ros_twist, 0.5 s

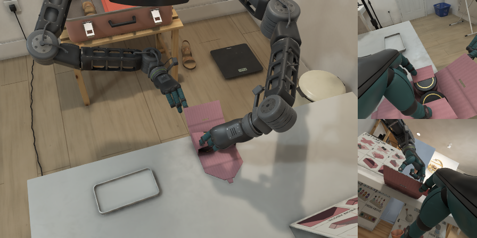R 471 127 840, 63 41 -66, 64 20 74, 66, tips 15 -9 124, 15 101 125, 6 44 74, -10 40 66. L 622 222 894, -35 -12 -93, -35 94 1, 50, tips 16 -4 124, 16 -93 125, 6 -44 72, -10 -40 65. Base. Camera 1182 97 1723, -61 1 -80, 0 100 1

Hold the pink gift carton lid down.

right_twist: {linear: {x: 0.118, y: 0.037, z: 0.080}, angular: {x: 0.01, y: -0.02, z: 0.00}}
right_gripper: {position: 0.067}
right_thumb: {thumb_x: 0.000, thumb_y: 0.000, thumb_z: 0.000}
right_index: {index_x: 0.000, index_y: 0.004, index_z: -0.002}
right_middle: {middle_x: 0.000, middle_y: 0.000, middle_z: 0.000}
right_ring: {ring_x: 0.000, ring_y: 0.000, ring_z: 0.000}
left_twist: {linear: {x: 0.000, y: 0.000, z: 0.000}, angular: {x: 0.00, y: 0.00, z: 0.00}}
left_gripper: {position: 0.047}
left_thumb: {thumb_x: 0.000, thumb_y: 0.000, thumb_z: 0.000}
left_index: {index_x: 0.000, index_y: 0.000, index_z: 0.000}
left_middle: {middle_x: 0.000, middle_y: 0.000, middle_z: 0.000}
left_ring: {ring_x: 0.000, ring_y: 0.000, ring_z: 0.000}
cmd_vel: {linear: {x: 0.000, y: 0.000}, angular: {z: 0.000}}
